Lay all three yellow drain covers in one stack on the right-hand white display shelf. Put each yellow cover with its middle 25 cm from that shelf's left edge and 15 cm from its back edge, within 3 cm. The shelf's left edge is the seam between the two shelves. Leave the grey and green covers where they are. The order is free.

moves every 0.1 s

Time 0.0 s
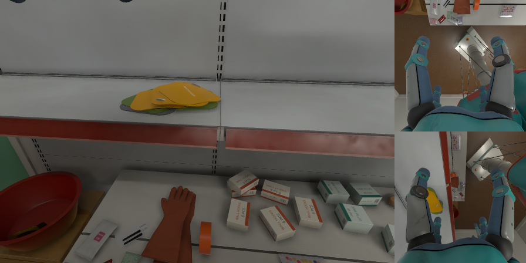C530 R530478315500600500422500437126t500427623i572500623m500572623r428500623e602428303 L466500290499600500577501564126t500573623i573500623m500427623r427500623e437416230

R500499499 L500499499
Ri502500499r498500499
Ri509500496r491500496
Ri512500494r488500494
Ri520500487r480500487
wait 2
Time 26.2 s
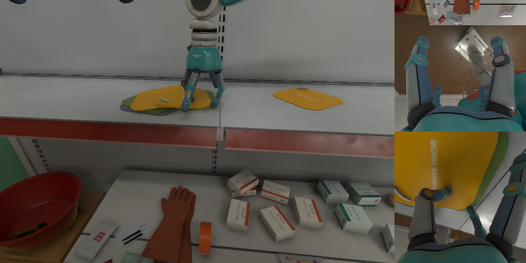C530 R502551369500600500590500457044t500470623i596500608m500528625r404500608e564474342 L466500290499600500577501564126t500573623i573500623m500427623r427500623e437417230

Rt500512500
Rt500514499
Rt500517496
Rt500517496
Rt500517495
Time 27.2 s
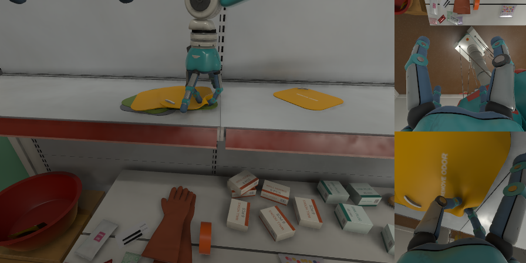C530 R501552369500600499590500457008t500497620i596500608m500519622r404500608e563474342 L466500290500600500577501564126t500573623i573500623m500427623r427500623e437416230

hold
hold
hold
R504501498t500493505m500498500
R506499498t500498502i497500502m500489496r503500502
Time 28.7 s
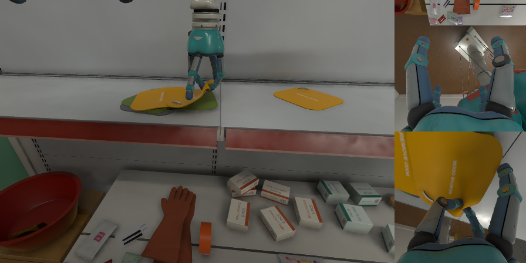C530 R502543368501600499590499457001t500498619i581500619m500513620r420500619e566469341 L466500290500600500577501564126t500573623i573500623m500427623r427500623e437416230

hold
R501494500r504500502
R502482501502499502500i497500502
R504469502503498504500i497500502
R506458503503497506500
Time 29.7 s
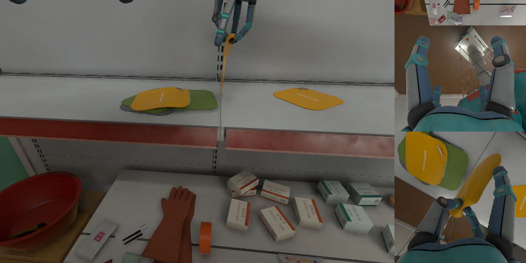C530 R517516376484599506593517466001t500498619i576500622m500512620r424500621e585459334 L466500290500600500577501564126t500573623i573500623m500427623r427500623e437416230

R548502518501496504500
R548507518501496503500
R547508518501496503500
R547508514501496503500
R549510508
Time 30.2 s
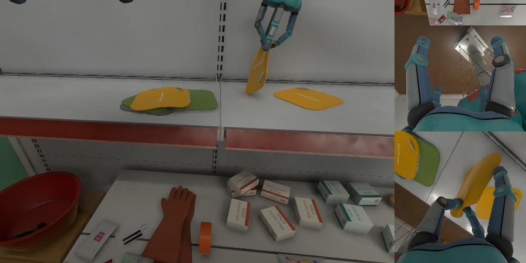C530 R544520385478597506594523473001t500498619i576500622m500512620r424500621e600459326 L466500290500600500577501564126t500573623i573500623m500427623r427500623e437416230

R549512500501499500500
R548514493500499499500
R545517489500500498500
R541521489500500498500
R537525490499500498500
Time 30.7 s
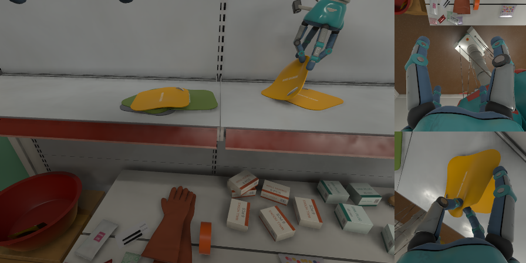C530 R569530381480598506594521474001t500498619i576500622m500512620r424500621e610456317 L466500290500600500577501564126t500573623i573500623m500427623r427500623e437416230

R533528491
R528527492500500498500
R524522493500500498500
R520518494
R516515496
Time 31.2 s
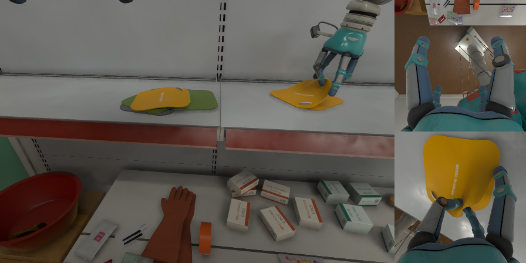C530 R583544377483598505595518474001t500498619i576500622m500512620r424500621e613456314 L466500290500600500577501564126t500573623i573500623m500427623r427500623e437416230

R511511497
R505504498
R502500499500500499500
hold
hold
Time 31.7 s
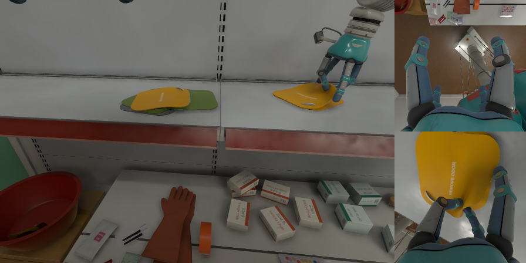C530 R585546376484599505595517474001t500498619i576500622m500512620r424500621e613456314 L466500290500600500577501564126t500573623i573500623m500427623r427500623e437416230

R503499498t500508495i501500500m500485491r499500500
R507499497t500497500i507500496m500495497r492500496
R508498497t500481503i516500490m500510501r485500491
R508498498t500474504m500517503r487500492
R507497498t500476502i512500491m500518503r489500492
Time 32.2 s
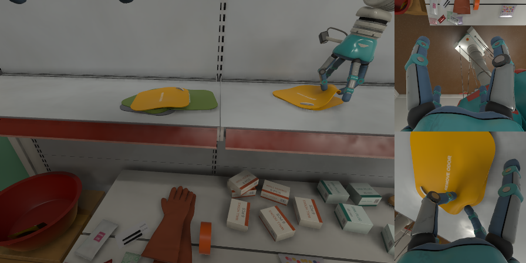C530 R588546375484599505595517474032t500478623i590500614m500524622r411500614e614456313 L466500290500600500577501564126t500573623i573500623m500427623r427500623e437416230

R505495498i508500494m500514502r492500494
R503492499t500496500m500505501
R500488499m500501500
R492482498m500498500r498500498
R481479497
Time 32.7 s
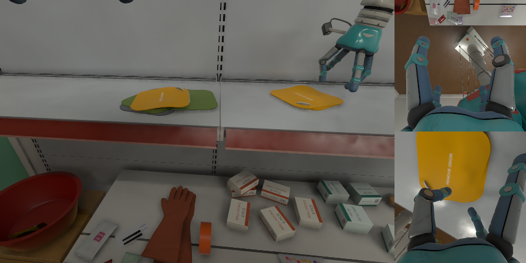C530 R586539375484598506595517474048t500470623i596500608m500531623r405500609e614453311 L466500290499600500577501564126t500573623i573500623m500427623r427500623e437416230

R467481497499500499500r499500499
R455485496499499498500
R449492495
R448496495
R448498495500500499500
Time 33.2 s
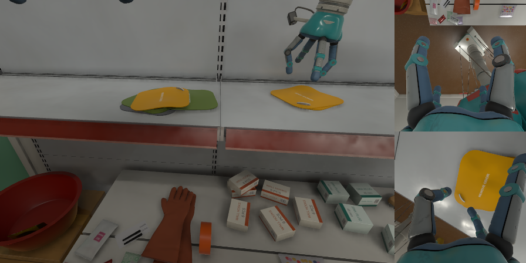C530 R561535373486599505596515475047t500470623i596500608m500530623r404500608e611456316 L466500290500600500577501564126t500573623i573500623m500427623r427500623e437416230

R449499494499499499500e480509522
R448499494499499499500
R447498496500500499500
R449499495500500498500
R449499495
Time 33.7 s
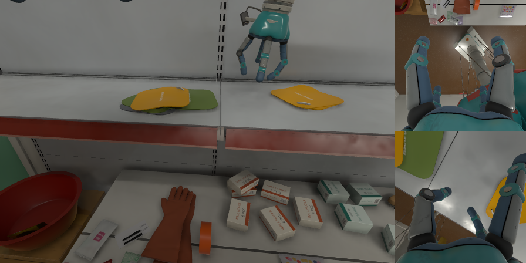C530 R532535370489599504596512475047t500470623i596500608m500530623r404500608e597461328 L466500290499600500577501564126t500573623i573500623m500427623r427500623e437416230

R448500495500499499500
R448500495
R448501495499499499500
R449502495
R449503495500500499500
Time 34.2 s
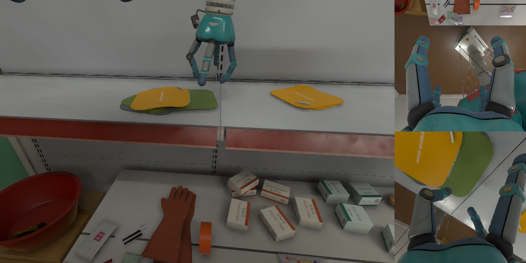C530 R503536368490600502597510476047t500470623i596500608m500530623r404500608e576468339 L466500290499600500577501564126t500573623i573500623m500427623r427500623e437416230

R452503495500500499500e455506509
R461502496
R471501497
R486500498
R497499499
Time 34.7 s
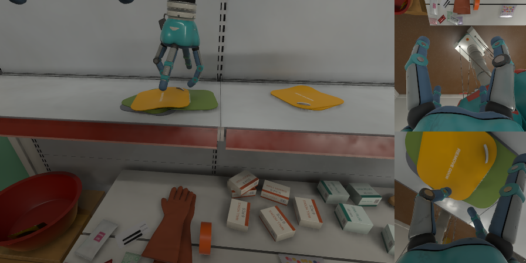C530 R486538367491600502597509476047t500470623i596500608m500530623r404500608e558471342 L466500290500600500577501564126t500573623i573500623m500427623r427500623e437416230

hold
hold
hold
hold
R501504498
R502515496
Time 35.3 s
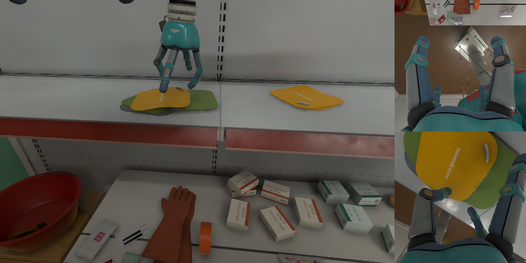C530 R487540367491600503597509477047t500470623i596500608m500530623r404500608e558471342 L466500290500600500577501564126t500573623i573500623m500427623r427500623e437416230

R502522495500501499500
R502522495
R501519496500501500500
R501516497
R501511499
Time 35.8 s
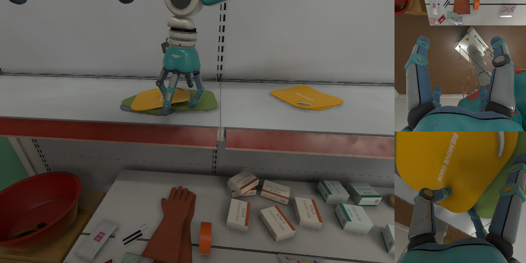C530 R487551365491600503597509475046t500471623i596500608m500530623r404500608e557476342 L466500290500600500577501564126t500573623i573500623m500427623r427500623e437416230

R500507500
hold
R502506499
Rm500499500
hold
Rt500498502
hold
Rt500497502m500498500
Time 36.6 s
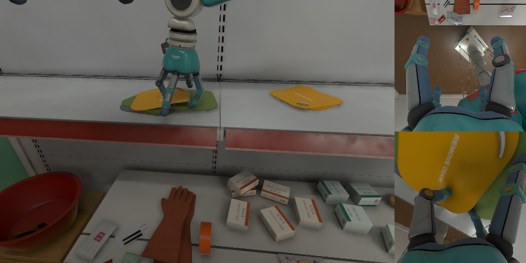C530 R487551365490599503596510475045t500472623i596500608m500530623r404500608e557477342 L466500290499600500577501564126t500573623i573500623m500427623r427500623e437417230

Rm500493501
hold
Rm500492500
Rm500491499
Rm500490499
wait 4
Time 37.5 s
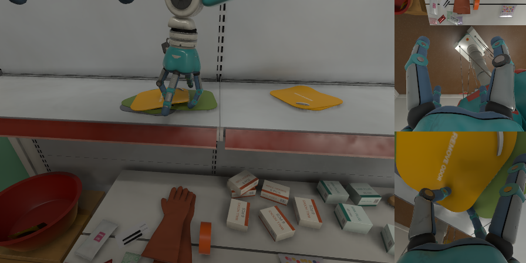C530 R487551365491600503596509475044t500469624i596500608m500527625r404500608e557477342 L466500290499600500577501564126t500573623i573500623m500427623r427500623e437417230

hold
Rt500510502
Rt500513500
R501507500t500514499
Rt500516496
Rt500517495
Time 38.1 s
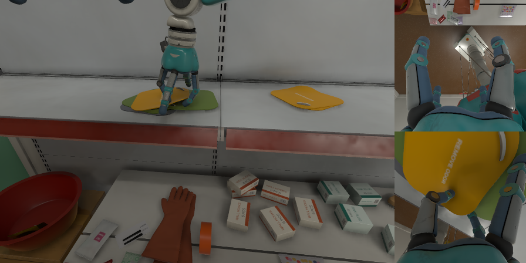C530 R486550366490599504596511476027t500478625i596500608m500519624r404500608e558477342 L466500290500600500577500564126t500573623i573500623m500427623r427500623e437417230

Rt500517495
Rt500517494
Rt500518494
Rt500518493
Rt500518492
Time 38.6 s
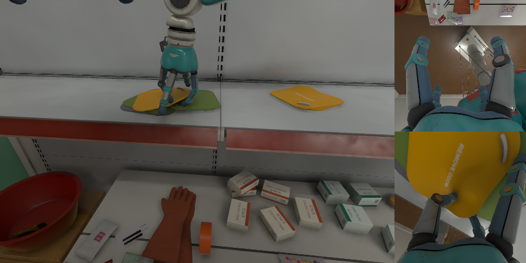C530 R485550366489599504596511476018t500487624i596500608m500519624r404500608e557477342 L466500290500600500577500564126t500573623i573500623m500427623r427500623e437416230

Rt500518491
hold
Rt500512494
hold
Rt500494503m500493499
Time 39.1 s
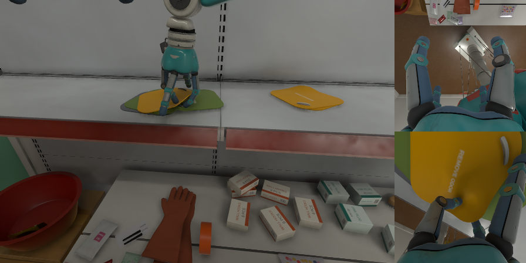C530 R486551365490599503596510476011t500496620i596500608m500521624r404500608e557477342 L466500290500600500577500564126t500573623i573500623m500427623r427500623e437416230

R508503498m500492499
R509501497m500492499
R508499498m500492499
R506497498m500493499
R505493498t500501500m500494500
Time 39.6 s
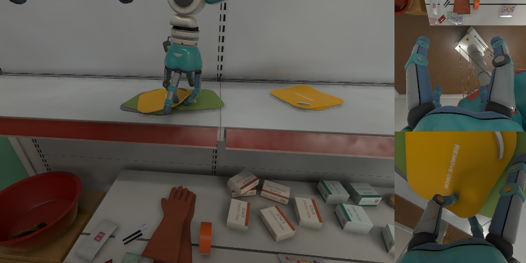C530 R488550365491600503597509475010t500488624i596500608m500511624r404500608e559476342 L466500290500600500577501564126t500573623i573500623m500427623r427500623e437416230

R503488499m500494499
R499481500m500494499
R497478500m500493501
R498485500m500493502
Rm500492500
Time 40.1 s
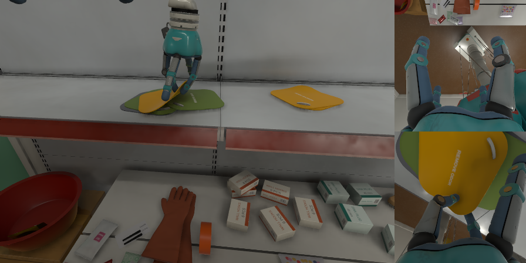C530 R488542365492600503597508475002t500489624i596500608m500505626r404500608e560472342 L466500290500600500577501564126t500573623i573500623m500427623r427500623e437416230

R500498500t500507496i499500501m500488492r501500501
Rt500514492i497500503m500479485r503500503
Rt500519488i494500505m500472477r505500504
Rt500518490i493500505m500471479r505500504
Rt500517490i494500504m500472479r505500504
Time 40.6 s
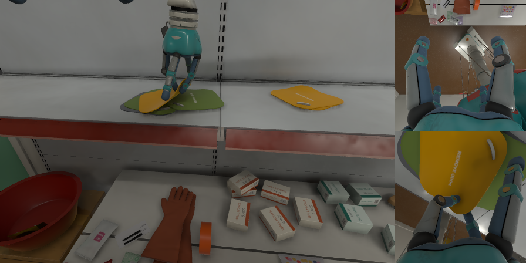C530 R488542365492600502597508475000t500491622i591500613m500504626r408500612e559472342 L466500290500600500577501564126t500573623i573500623m500427623r427500623e437416230

R501496499i495500504r505500504
R502484500500500501500i494500504r506500504
R504470501501500502500r506500504
R505458502501500502500i495500503r506500504
R507451502500500502500i495500503r506500503
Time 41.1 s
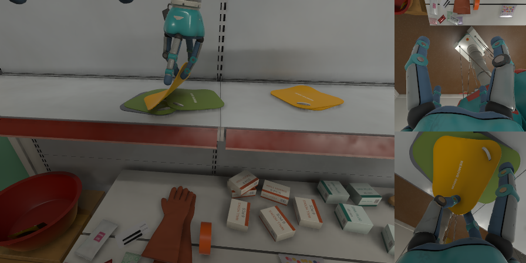C530 R489531366490599503596511475000t500492623i583500618m500504626r416500617e562467341 L466500290500600500577501564126t500573623i573500623m500427623r427500623e437416230

R514450505500500502500r506500503
R522456507501500503500r506500503
R534470511501500504500r505500503
R545484514501500503500
R550496514501500503500i499500500
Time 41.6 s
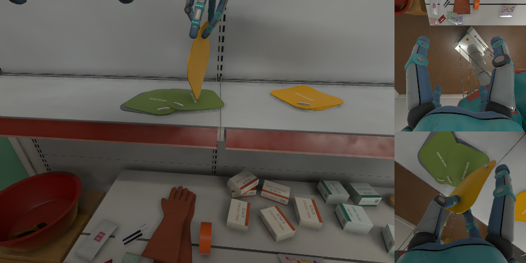C530 R504512371484599505595517475000t500491623i579500621m500504626r424500622e577460337 L466500290500600500577501564126t500573623i573500623m500427623r427500623e437416230

R550503514501500503500
R549505515500500502500i499500500
R549505515500500502500i498500501
R550506515501500503500i497500501
R550506513501500503500
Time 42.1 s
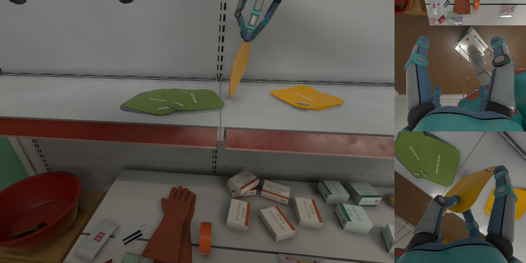C530 R531515379479598506594522476000t500492623i577500621m500504626r425500622e597459328 L466500290500600500577501564126t500573623i573500623m500427623r427500623e437416230

R550507509501500502500
R550510504
R549513497
R548516492500500499500
R545519489499500498500
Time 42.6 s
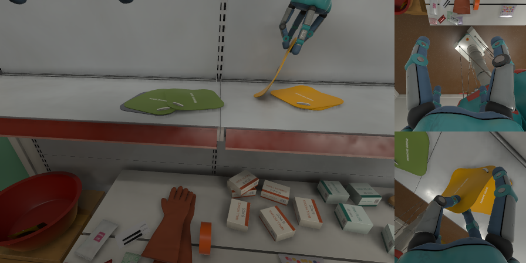C530 R558522380478597506594523476000t500492623i575500622m500504626r425500622e609455317 L466500290500600500577501564126t500573623i573500623m500427623r427500623e437416230

R542522489499501498500
R538526490500500498500
R535528491500500498500
R530529492
R524528494499500499500
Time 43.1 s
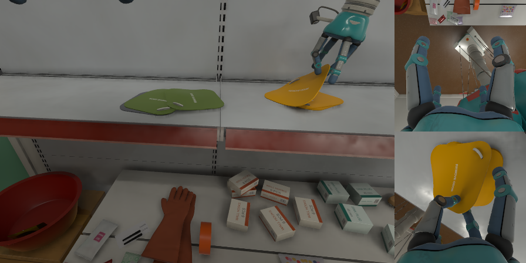C530 R579536375481598506595520476000t500492623i575500622m500504626r425500622e614453311 L466500290500600500577501564126t500573623i573500623m500427623r427500623e437416230

R520526495499500498500
R517523496
R515518496
R512512496
R506506497
